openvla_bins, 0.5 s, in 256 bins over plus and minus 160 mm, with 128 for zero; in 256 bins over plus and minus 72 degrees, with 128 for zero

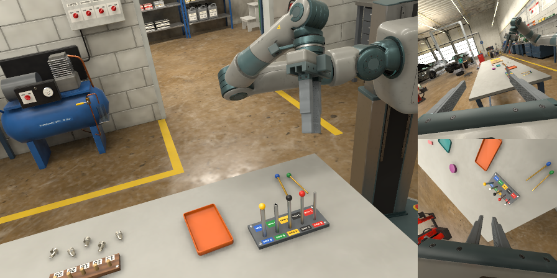R 233 -25 730, 3 100 -1, 69 -1 72, 25. L 818 -72 641, -94 32 -13, -23 -31 92, 128. Camera 664, -15 -86 -50

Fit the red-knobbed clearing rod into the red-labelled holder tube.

123 157 139 143 190 140 50 128 128 128 128 128 128 255
